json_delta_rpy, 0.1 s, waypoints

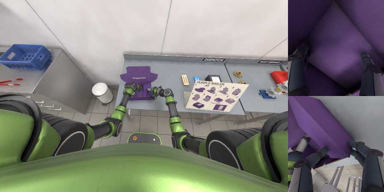R 528 -23 72, 16 42 -89, -55 -71 -44, 50, tips 0 -28 144, 12 39 147, -12 39 147. L 571 112 17, 7 9 -99, 70 -71 -1, 126, tips 0 75 146, 12 -74 147, -12 -74 146. Base. Camera 93 2 916, 44 3 -90, 7 -100 0

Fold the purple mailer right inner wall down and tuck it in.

{"right": {"position": {"x": 0.7, "y": 2.8, "z": -9.0}, "rotation": {"roll": -5.5, "pitch": -0.3, "yaw": -0.5}, "grip": 0.45, "thumb": {"thumb_x": 0.0, "thumb_y": -5.0, "thumb_z": 2.0}, "index": {"index_x": 0.0, "index_y": 2.0, "index_z": 1.0}, "middle": {"middle_x": 0.0, "middle_y": 3.0, "middle_z": 1.0}}, "left": {"position": {"x": -3.6, "y": -0.2, "z": -9.5}, "rotation": {"roll": -0.2, "pitch": 0.2, "yaw": -0.1}, "grip": 0.93, "thumb": {"thumb_x": 0.0, "thumb_y": -1.0, "thumb_z": 0.0}, "index": {"index_x": 0.0, "index_y": -0.3, "index_z": 0.7}, "middle": {"middle_x": 0.0, "middle_y": 7.2, "middle_z": 3.1}}}
